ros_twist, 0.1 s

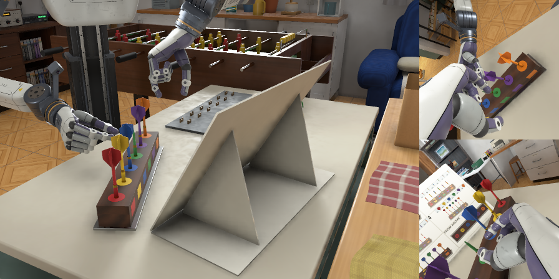R 580 -97 106, 46 84 -28, 88 -48 0, 7, tips 15 31 124, 15 63 126, 7 43 74, -10 40 66, -22 39 59. L 588 50 188, 27 -3 -96, 55 83 13, 28, tips 15 -17 124, 15 -76 125, 6 -44 74, -10 -41 66, -22 -39 59. Base. Camera 1421 -268 448, -82 41 -40, 45 89 0

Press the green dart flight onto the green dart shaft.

right_twist: {linear: {x: 0.000, y: 0.000, z: 0.000}, angular: {x: 0.00, y: 0.00, z: 0.00}}
right_gripper: {position: 0.008}
right_thumb: {thumb_x: 0.000, thumb_y: 0.000, thumb_z: 0.000}
right_index: {index_x: 0.000, index_y: 0.000, index_z: 0.000}
right_middle: {middle_x: 0.000, middle_y: 0.000, middle_z: 0.000}
right_ring: {ring_x: 0.000, ring_y: 0.000, ring_z: 0.000}
right_little: {little_x: 0.000, little_y: 0.000, little_z: 0.000}
left_twist: {linear: {x: -0.064, y: 0.195, z: -0.003}, angular: {x: 0.04, y: -0.13, z: -0.71}}
left_gripper: {position: 0.028}
left_thumb: {thumb_x: 0.000, thumb_y: 0.000, thumb_z: 0.000}
left_index: {index_x: 0.000, index_y: 0.000, index_z: 0.000}
left_middle: {middle_x: 0.000, middle_y: 0.000, middle_z: 0.000}
left_ring: {ring_x: 0.000, ring_y: 0.000, ring_z: 0.000}
left_little: {little_x: 0.000, little_y: 0.000, little_z: 0.000}
cmd_vel: {linear: {x: 0.000, y: 0.000}, angular: {z: 0.00}}
